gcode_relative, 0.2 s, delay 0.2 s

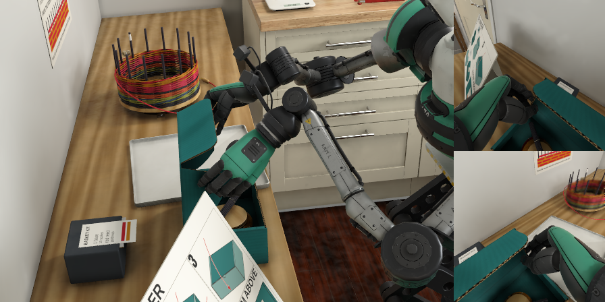R 584 -118 207, 57 40 -72, 54 -84 -5, 4, tips 21 41 124, 19 65 127, 4 57 127, -12 52 121, -28 50 109. L 585 82 207, 56 -40 -72, -53 -84 5, 4, tips 20 -41 124, 21 -64 128, 4 -55 126, -12 -51 121, -27 -50 109. Base. Camera 607 1091 856, -5 -86 -51, -99 9 -6

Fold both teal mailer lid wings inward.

T1 G91 G1 X0.0 Y0.0 Z0.0 A0.0 B0.0 C0.0 S0.0
T1 M100 (thumb) -1.0 -0.6 0.0
T1 M100 (index) -0.6 -1.3 0.0
T1 M100 (middle) 0.1 -1.0 -0.8
T2 G91 G1 X-0.1 Y-0.6 Z-0.4 A0.0 B0.0 C0.0 S0.0
T2 M100 (thumb) -1.4 0.6 0.2
